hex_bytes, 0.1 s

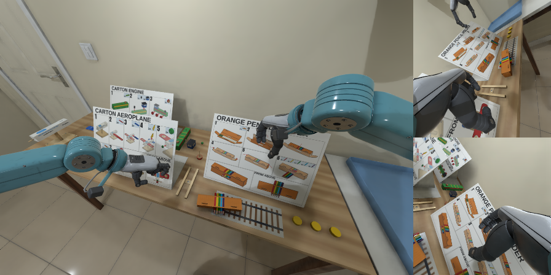R 181 299 299, 0 100 0, -14 0 99, 50, tips 15 14 124, 21 80 125, 4 79 125. L -183 435 270, 7 100 4, -88 8 -47, 29, tips 16 -17 107, 16 -78 107, 7 -44 74. Base. Head 3 41. Camera 570, 0 66 75, 100 0 0

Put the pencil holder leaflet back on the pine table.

done
